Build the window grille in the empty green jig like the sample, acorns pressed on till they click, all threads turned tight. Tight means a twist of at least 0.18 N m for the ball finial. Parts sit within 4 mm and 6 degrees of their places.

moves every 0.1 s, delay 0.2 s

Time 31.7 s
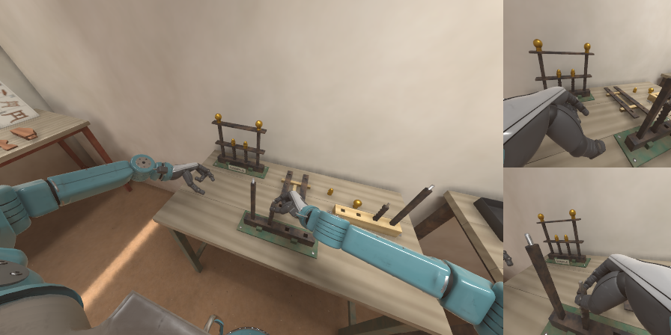C542 R522624339432568525534500594002t517534624i517558625m506545562e601582256 L458619360566571476466500406037t515489624i515418625m506457575e385564289 E521542

R498505498501501498500
R498505499502501498500
R498504499
R499504499501500499500
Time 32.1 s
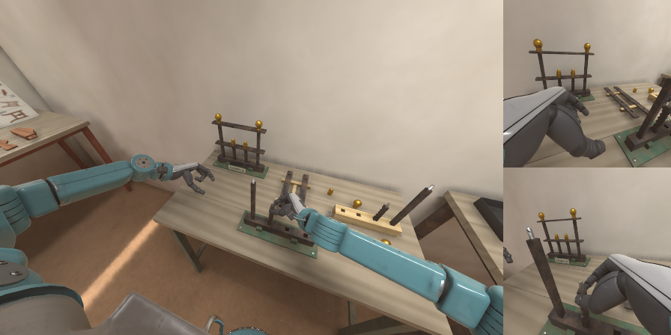C542 R521626338433569527535497594002t517534624i517558625m506545562e599584256 L458619360566571476466500406037t515489624i515418625m506457575e385564289 E521542

R500505499
R501505500
R500505500
R500505500
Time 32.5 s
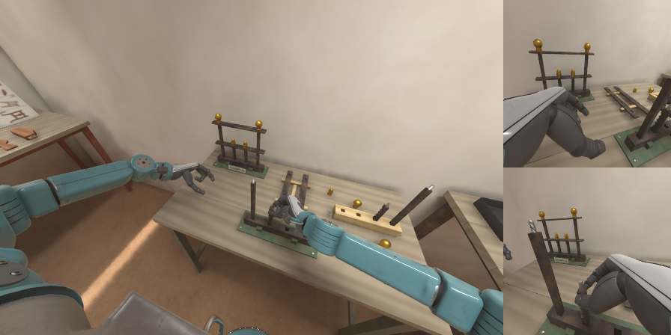C542 R521628338434570528535495594002t517534624i517558625m506545562e599586255 L458619360566571476466500406037t515489624i515418625m506457575e385564290 E521542

R500505500t501517494
R500504500
R500503500
R500502500
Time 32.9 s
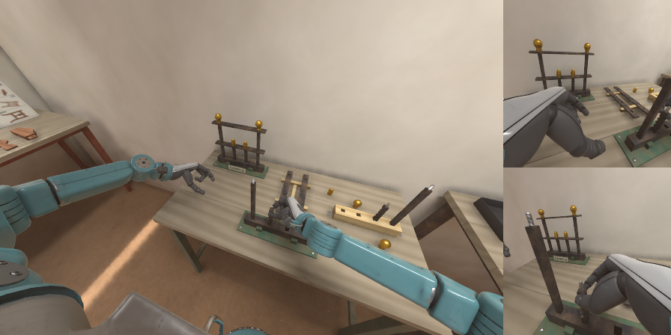C542 R521630338434570528535496594002t517535624i517558625m506545562e598587254 L458619360566571476466500406037t515489624i515418625m506457575e385564290 E521542

hold
R500500500
hold
hold
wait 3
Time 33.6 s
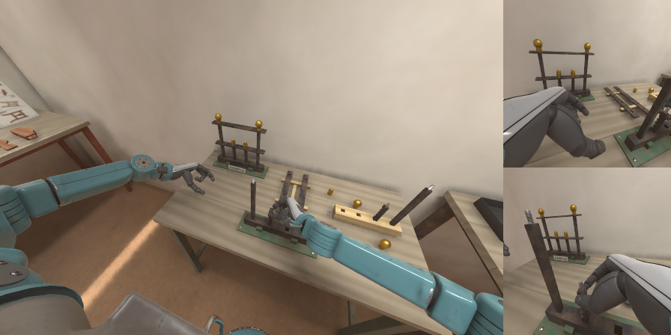C542 R521631338434570528535496594002t517535624i517558625m506545562e598587254 L458619360566571476466500406037t515489624i515418625m506457575e385564290 E521542

R501499500t501515495i502485494
Rt500507498i500493498
R502498499t500499500i500501500
R502497499t500499500
R503497499t500498500i500501500
R505495498i500502500
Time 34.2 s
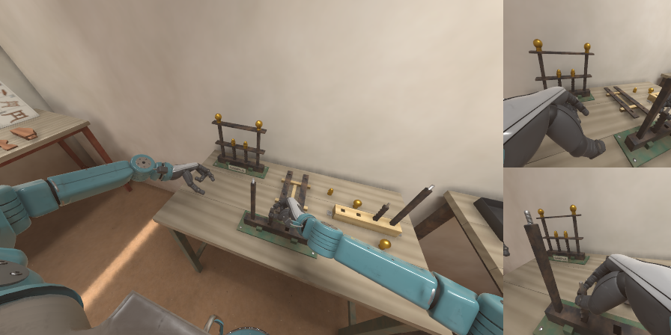C542 R521630338434570528535496594004t516533624i517560625m506545562e599587254 L458619360566571476466500406037t515489624i515418625m506457575e385564290 E521542

R509492497t501496500i500504500
R513489495500502500500t500491500i500510500m500499505
R518488494500505500500t499488500i499513500m500499504
R523488493500509501500m500498508
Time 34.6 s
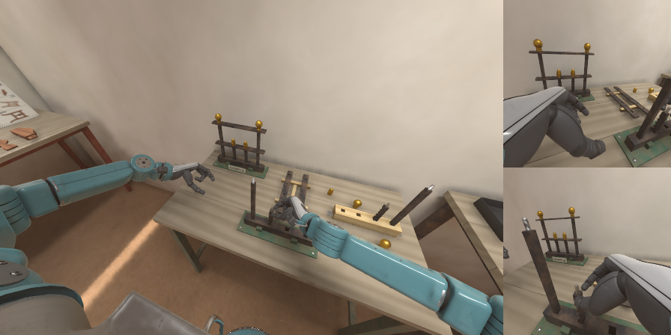C542 R525627337434570529536495593010t517529624i517564625m506544563e602585252 L458619360566571476466500406037t515489624i515418625m506457575e385564290 E521542

R530489494499513501500i499506500m500500506e513500484
R534491494499516501500m500500506e512501484
R537493495500518501500m500501504e511502483
R538496495500519501500t500499500e509503483
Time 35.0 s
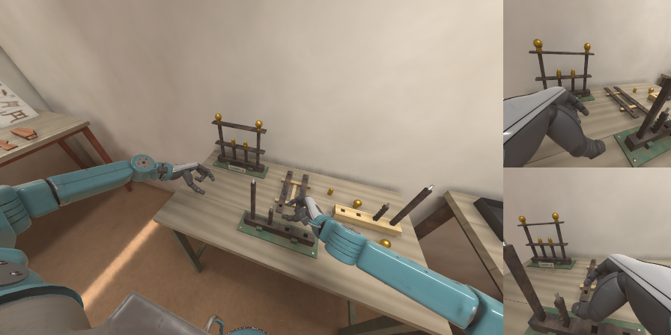C542 R537622335440569539552497586024t515520624i516574625m506543571e608585246 L458619360566571476466500406037t515489624i515418625m506457575e385564290 E521542

R540497495500519500500e508503484
R541498496500518500500e507502485
R542499496500518500500e507501486
R542500497500519500500e506500488
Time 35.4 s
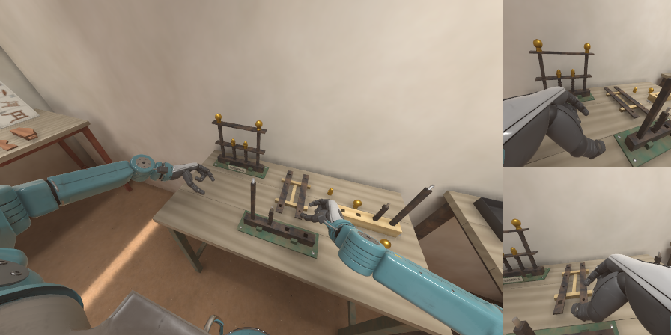C542 R554621333452569554573497569025t515519624i515574625m506544574e611586239 L458619360566571476466500406037t515489624i515418625m506457575e385564290 E521542

R542501497500519500500e505500490
R542501497500518500500
R543500498500518500500
R542501498500519500500
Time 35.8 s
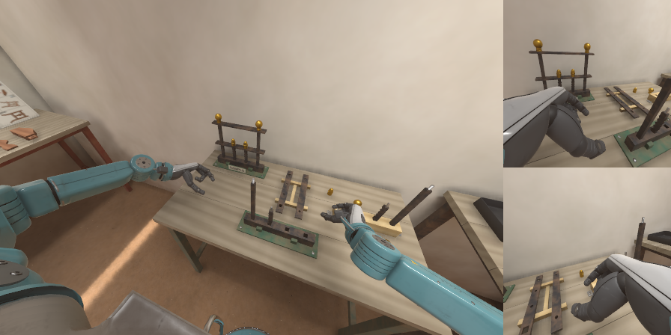C542 R573621332467568565588498547025t515519624i515574625m506544574e614586234 L458619360566571476466500406037t515489624i515418625m506457575e385564290 E521542

R542501498500519500500e502499497
R542501499500519500500e502498500
R542501500500519500500e501499501
R540502500500518500500e499500503
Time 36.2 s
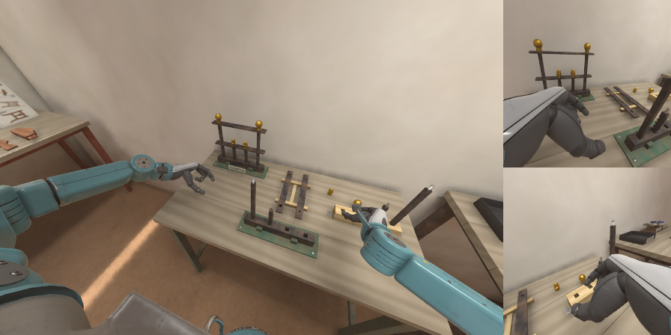C542 R591621332486568572598498521025t515519624i515574625m506544574e615586233 L458619360566571476466500406037t515489624i515418625m506457575e385564290 E521542

R539503501500518500500e497500505
R539503503500519501500e495501508
R537504505500519501500e493502512
R534506507500518500500e491502516
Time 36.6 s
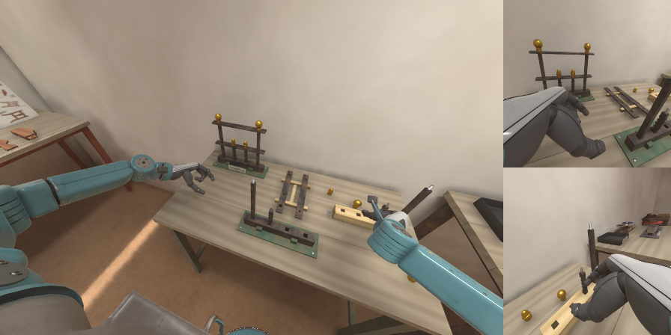C542 R609622333505568573600499495025t515519624i515574625m506544574e614586235 L458619360566571476466500406037t515489624i515418625m506457575e385564290 E521542

R528507509500516500500
R522506510500514500500
R515504508500510500500
R509503505500506500500
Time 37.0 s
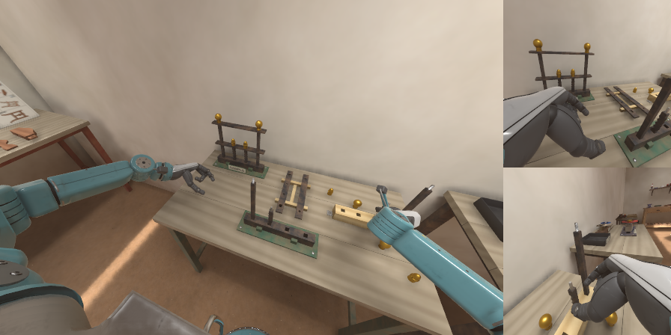C542 R622625336521568570596500471025t515519624i515574625m506544574e609587242 L458619360566571476466500406037t515489624i515418625m506457575e385564290 E521542

hold
hold
hold
R500500500
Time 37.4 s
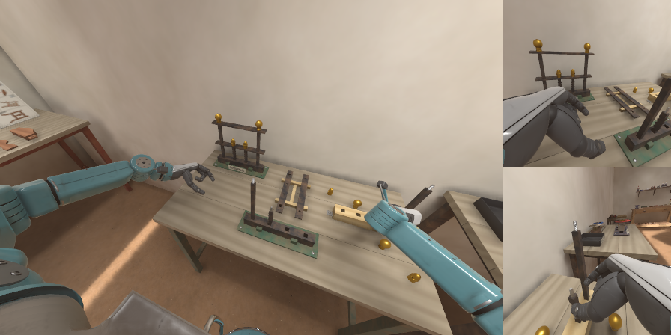C542 R624625337525568569594500466025t515519624i515574625m506544574e607587244 L458619360566571476466500406037t515489624i515418625m506457575e385564290 E521542

R500501501t500505500i500495500
R501502502
R502505505
R503508507t500504500i500495500
R503510509
R504510509t500503500i500495500
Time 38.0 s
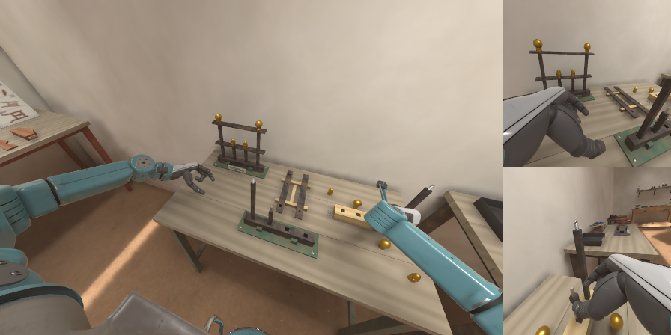C542 R625627339525568569594500466018t515524624i516570625m506544574e606587245 L458619360566571476466500406037t515489624i515418625m506457575e385564290 E521542

R504509508501500501500t500503500i500495500
R503506506t500503500i500495500
R502503504t500504500i500495500
R500501502t499504500i500495500
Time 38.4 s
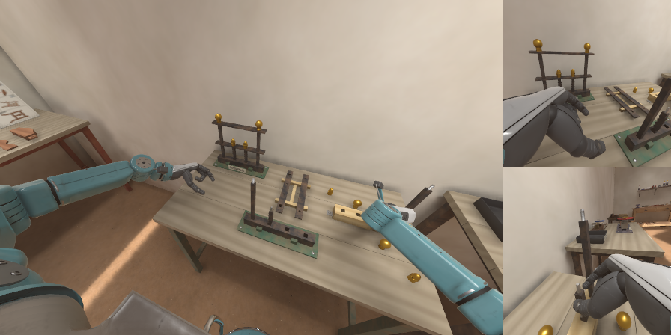C542 R627631342524568569594501466012t516527624i516564625m506544574e604588248 L458619360566571476466500406037t515489624i515418625m506457575e385564290 E521542

Rt499504500i500495500
Rt500504500i501495500
Rt500504500i501494500
Rt500502500i500496499
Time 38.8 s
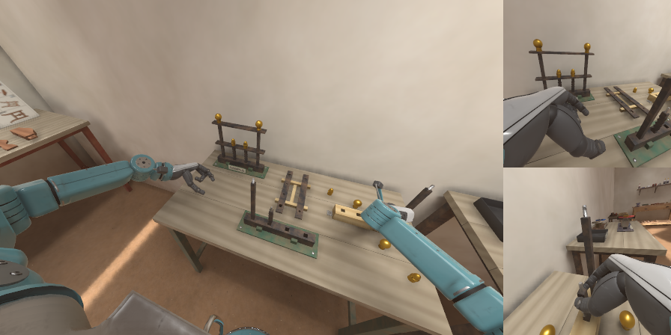C542 R627631343524568569594501466005t515531624i516559626m506544574e603588248 L458619360566571476466500406037t515489624i515418625m506457575e385564290 E521542

Rt501509497i501490496m500500498
Rt502516494i503484493m500500497
Rt502518493i503483492
Rt502519494i503483493m500500497
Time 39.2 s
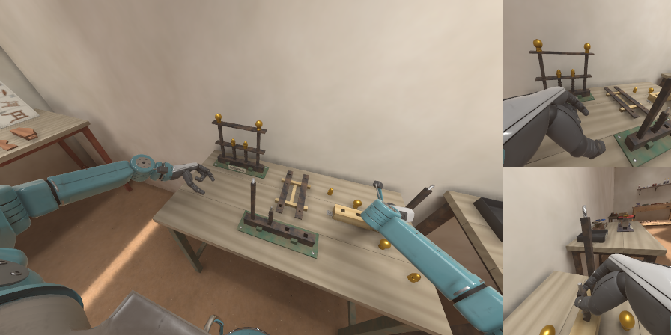C542 R627631343524568569594501466003t515532624i516556625m506544573e603588248 L458619360566571476466500406037t515489624i515418625m506457575e385564290 E521542

Rm500500497
Rm500500497
R500498500i503482493m500500497
R500496500
R500493500t502517494m500500497
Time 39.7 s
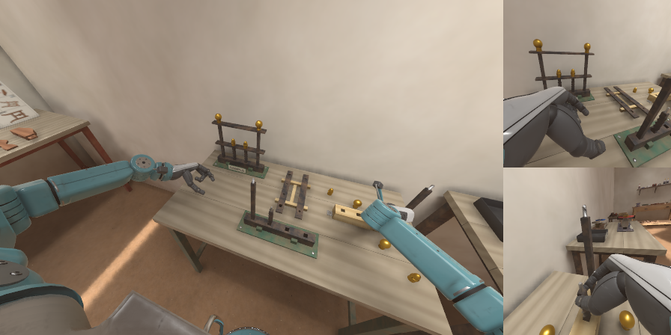C542 R627631343524568569594501466002t515533624i516556625m507544568e603588248 L458619360566571476466500406037t515489624i515418625m506457575e385564290 E521542

R500489500
R500485500
R500481500m500500497
R499478500e508491500
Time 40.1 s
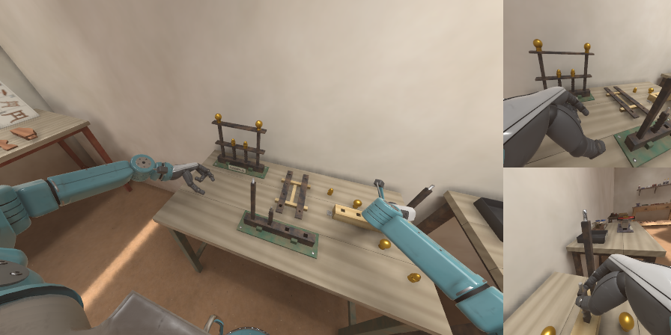C542 R627628343524568569594501466002t514533624i516556626m507544566e604587248 L458619360566571476466500406037t515489624i515418625m506457575e385564290 E521542

R498476499500498500500
R495478499500495499500
R492482499500492499500
R486487499500489500500
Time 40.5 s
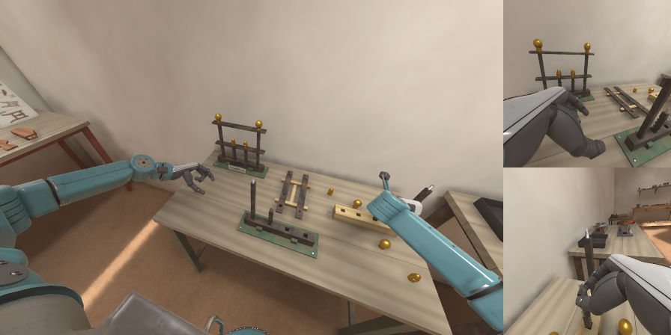C542 R626619343523568570595501468002t514533624i516556626m507544563e608584247 L458619360566571476466500406037t515489624i515418625m506457575e385564289 E521542

R480491497500486500500
R474495496500483500500
R469498496500481500500e510498486
R465500496500481500500e509498488
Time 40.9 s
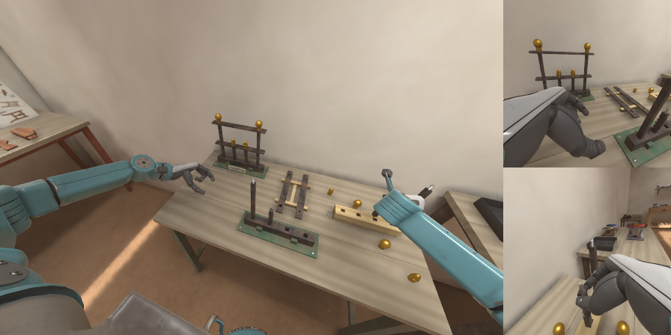C542 R619614342511568572599500485002t514533624i516556626m507544563e612583242 L458619360566571476466500406037t515489624i515418625m506457575e385564289 E521542

R462501496500481500500e507499489
R460501496500480500500t504517494m500501500e505500490
R459500496500480500500e504499492
R457500495500480500500e503500494
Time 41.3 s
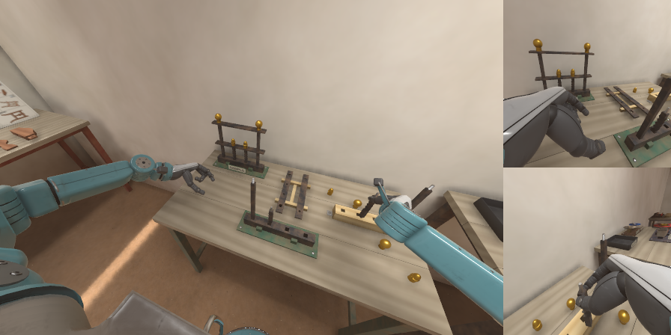C542 R603614340491568573599499513002t514533624i516556626m507544563e615582237 L458619360566571476466500406037t515489624i515418625m506457575e385563289 E521542

R456500495500480500500e502500496
R456500495500480501500e501500498
R456499496500480501500e500499501
R456500496500480500500e499499503
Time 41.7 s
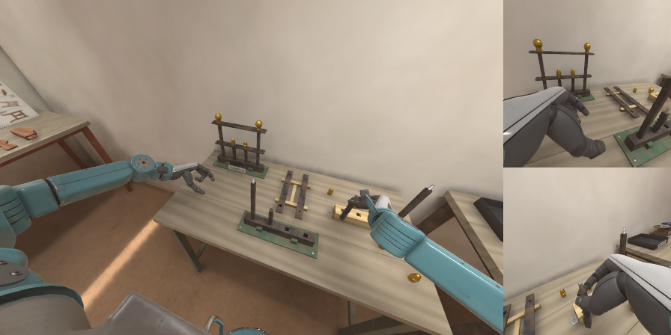C542 R584615338471568567591499541002t515533624i516556626m507545563e616583235 L458619360566571476466500406037t515489624i515418625m506457575e385564289 E521542

R456500496500480500500e498499505
R457500495500480500500e498499506
R458500496500481501500e498498508
R460500496500481501500
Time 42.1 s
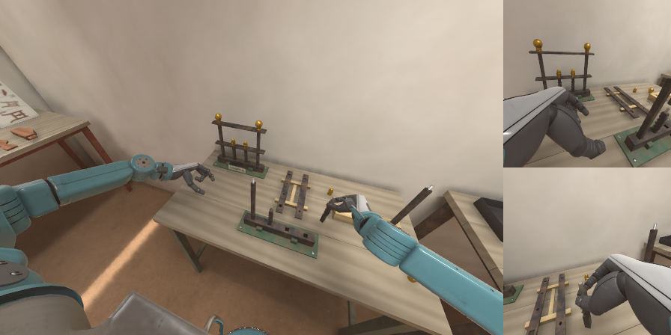C542 R565615336453568556576499565002t515533624i516556626m507545563e615582237 L458619360566571476466500406037t515489624i515418625m506457575e385564290 E521542

R462500497500480500500
R466501497500481500500
R471503497500483500500
R477504498500485500500
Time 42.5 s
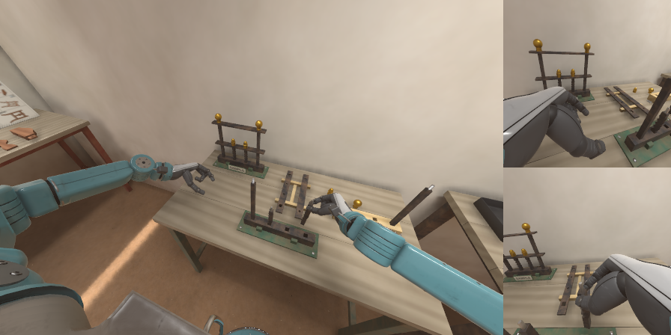C542 R548615334439568540555499584002t515533624i516556626m507545563e614581241 L458619360566571476466500406037t515489624i515418625m506457575e385563290 E521542

R484505499500488500500
R490506499500492501500
R494506499500495501500
R497505499
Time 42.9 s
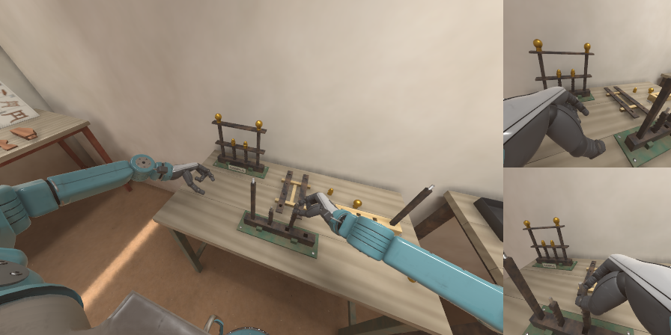C542 R538617332432568528537499593002t515533624i516556626m507545563e613580244 L458619360566571476466500406037t515489624i515418625m506457575e385563289 E521542

R499503500
hold
hold
hold
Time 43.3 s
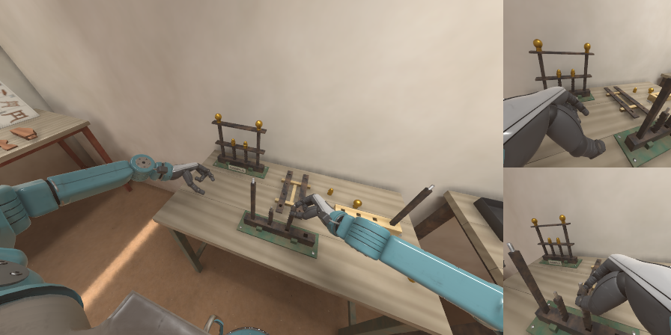C542 R537619332431568525534500594002t515533624i516556626m507545563e613580245 L458619360566571476466500406037t515489624i515418625m506457575e385563289 E521542

R500500500500501500500
R500502500500502500500
R500503500500503500500
R500503500500504500500e497503500
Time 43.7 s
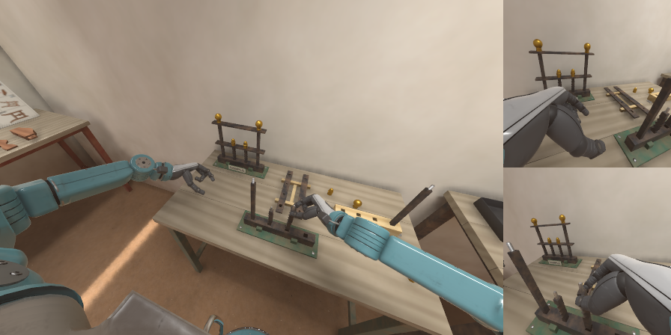C542 R537619332431568526535500594002t515533624i516556626m507545563e612581244 L458619360566571476466500406037t515489624i515418625m506457575e385563289 E521542

R500502500500504500500
R500502500
R500502500500501500500
R500500500
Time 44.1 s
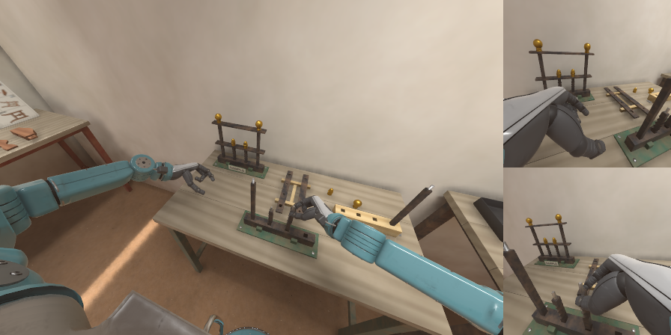C542 R537621332433568529540500592002t515533624i516556626m507545563e611583244 L458619360566571476466500406037t515489624i515418625m506457575e385564290 E521542

hold
hold
hold
R500500500
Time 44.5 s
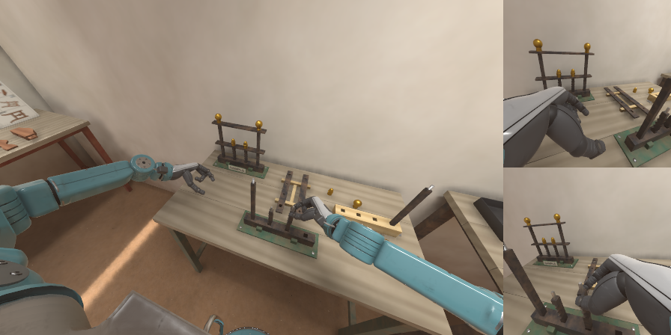C542 R537621332433568530540500592002t515533624i516556626m507545563e611583244 L458619360566571476466500406037t515489624i515418625m506457575e385564290 E521542

R500501500
R500502499
R500504499
R500505500
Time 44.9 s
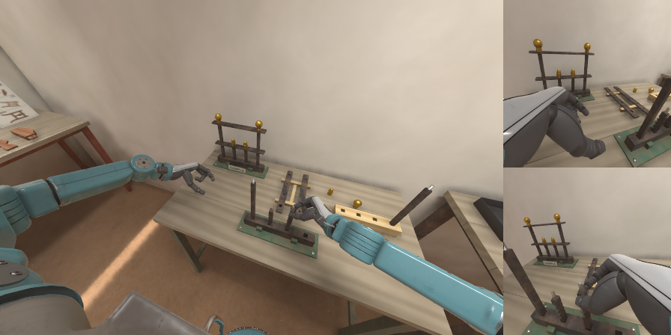C542 R537622332433568530540500592002t515533624i516556626m507545563e611583244 L458619360566571476466500406037t515489624i515418625m506457575e385564290 E521542

R500505500
R500505500
R500505500
R500505500
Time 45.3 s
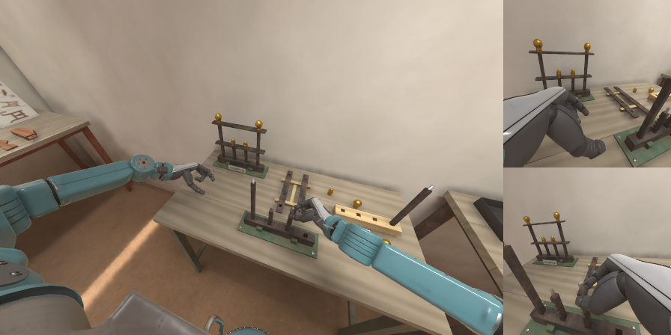C542 R537624332433568530540500592002t515533624i516556626m507545563e610584243 L458619360566571476466500406037t515489624i515418625m506457575e385564289 E521542

R500504500500500499500
R500504500
R500505500
R500505500
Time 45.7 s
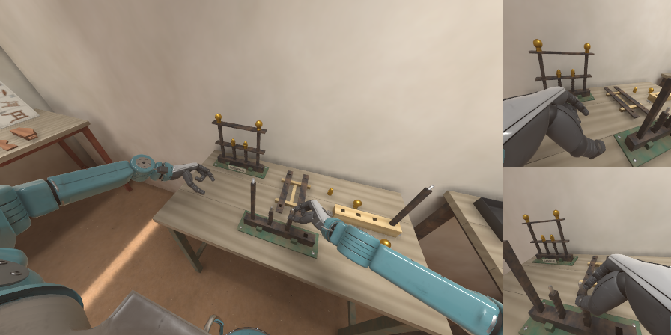C542 R537626332433568530540499592002t515533624i516556626m507545563e609585243 L458619360566571476466500406037t515489624i515418625m506457575e385564290 E521542

R500505500
R500505500
R500505499
R500505500
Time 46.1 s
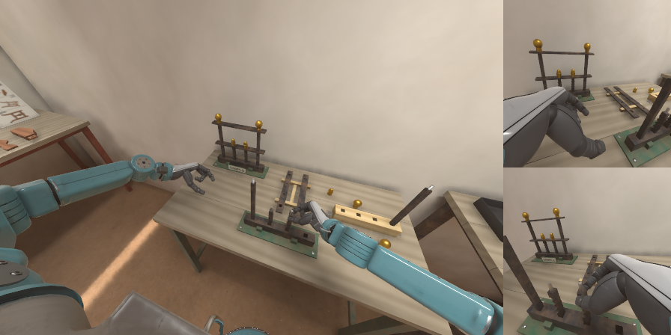C542 R537628332433568530540500592002t515533624i516556626m507545563e609587243 L458619360566571476466500406037t515489624i515418625m506457575e385564290 E521542

R500505500
R500504500
R500503500
hold
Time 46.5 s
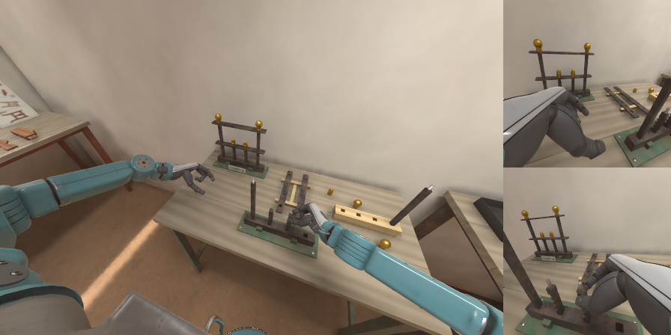C542 R537631332433568530540499592002t515533624i516556626m507545563e608588242 L458619360566571476466500406037t515489624i515418625m506457575e385564290 E521542

hold
R501501499t501509498i501491497
Rt499500500i500499500
R502500499t500499500i500501500
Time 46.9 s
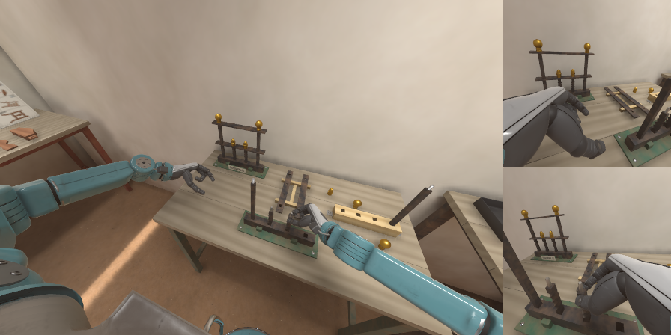C542 R537631332433568530540499592003t516533624i516557626m507545563e608588242 L458619360566571476466500406037t515489624i515418625m506457575e385564290 E521542

R503499499t500499500i500502500
R503497499t500498500i500502500
R505495498t500498500i500503500
R509492497500501500500t500492499i499510499m500498503
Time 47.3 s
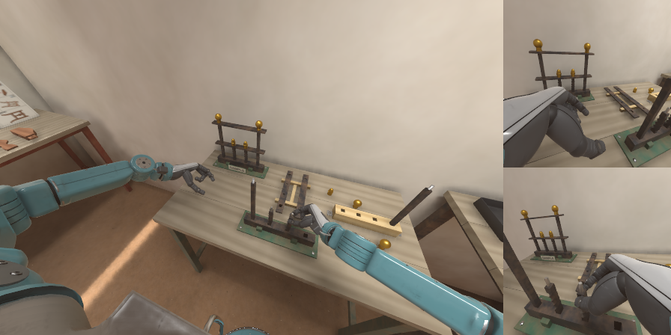C542 R538630332433568530540499592006t515531624i516559626m507545563e609587242 L458619360566571476466500406037t515489624i515418625m506457575e385564290 E521542

R513489495500502500500t500487500i499515500m500498505
R520486494500506501500t500489500m500499508e513491490
R527486493499510501500t500494500i500508500
R533488493499514500500m499501506
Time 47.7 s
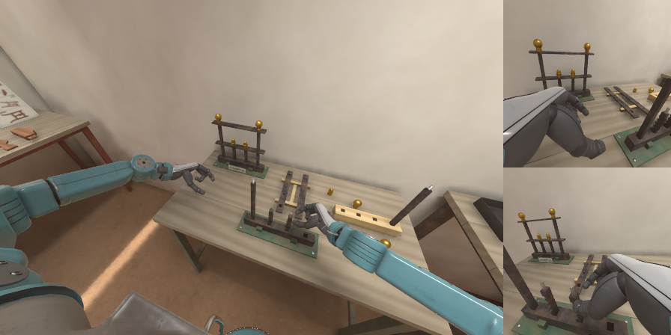C542 R544626330434568532544500590022t515520624i515572626m507543568e613585239 L458619360566571476466500406037t515489624i515418625m506457575e385564290 E521542

R536490494500517500500
R539492495500519500500
R542494495500519500500m500500501e507499484
R543496496500519500500e507497486
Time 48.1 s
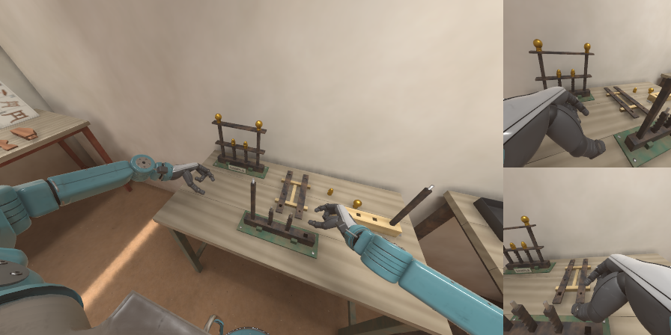C542 R559621328443568546564500577026t515519624i515575625m506544573e617584231 L458619360566571476466500406037t515489624i515418625m506457575e385564290 E521542

R544497497500520500500e505497488
R544498498500520499500
R545498498500519499500
R545499498500519499500
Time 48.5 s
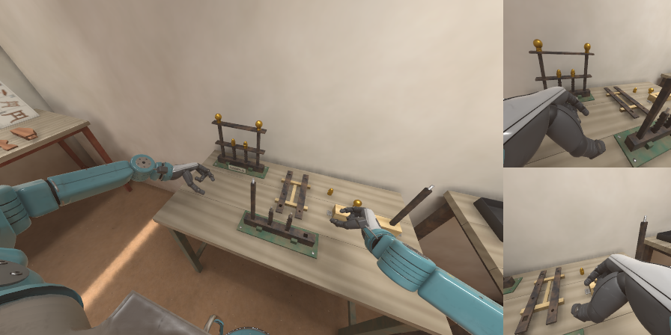C542 R578620328459568560583500556026t515518624i515575625m506544574e619583225 L458619360566571476466500406037t515489624i515418625m506457575e385564290 E521542

R545499498500519500500e503498496
R545499498500520500500e503497499
R545499499500520499500
R544499500500519499500
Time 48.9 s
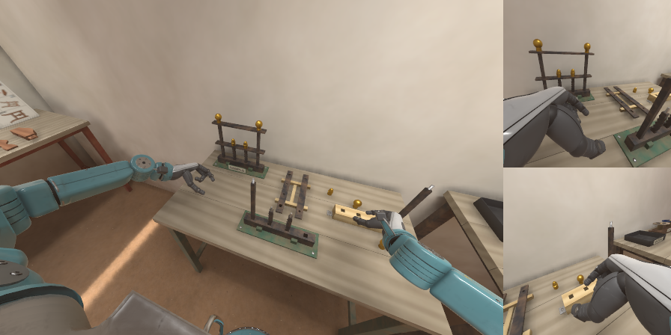C542 R598619327477568569595500531026t515518624i515575625m506544574e621582223 L458619360566571476466500406037t515489624i515418625m506457575e385564290 E521542

R543501500500519500500
R543501501500520500500
R542502503500520499500e496500512
R540502505500519499500
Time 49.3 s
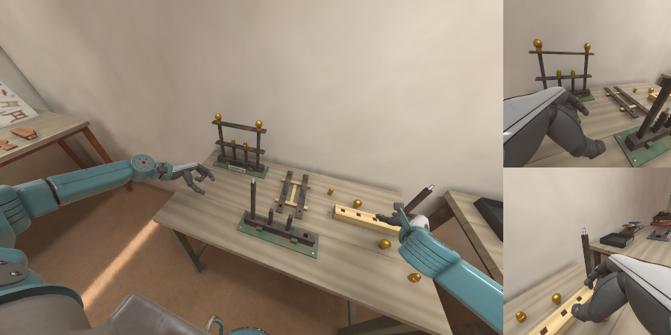C542 R617619327498568573600500503026t515518624i515575625m506544574e620583224 L458619360566571476466500406037t515489624i515418625m506457575e385564290 E521542

R537503507500519500500
R531505509500517500500
R524505510500515500500
R516504508500510500500
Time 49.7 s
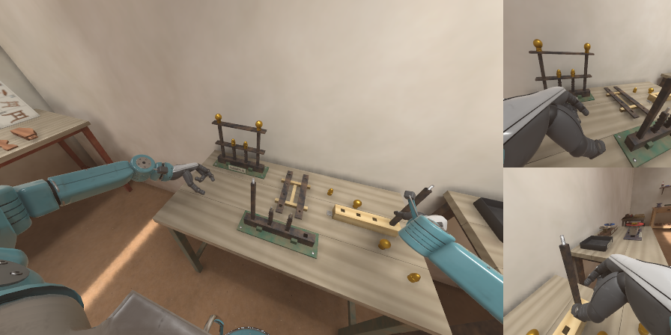C542 R634621330517568571597500477026t515518624i515575625m506544574e617584232 L458620360566571476466500406037t515489624i515418625m506457575e385564290 E521542

R509502505500506500500
R504501502500503500500
hold
hold
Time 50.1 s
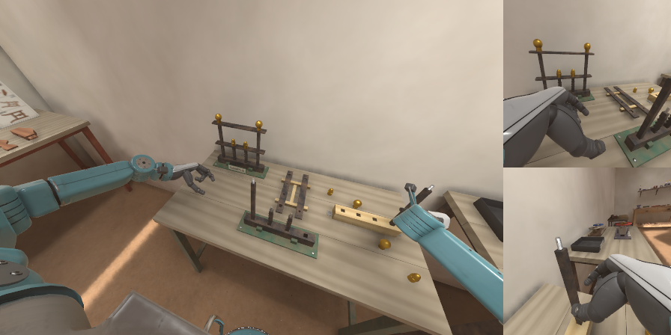C542 R639622332524569569594500466026t515518624i515575625m506544574e614585237 L458620360566571476466500406037t515489624i515418625m506457575e385564290 E521542

hold
R500502501t500504500i500495500
R501504503
R502507506t500504500i500495500
R503508508500501500500t500503500i500495500
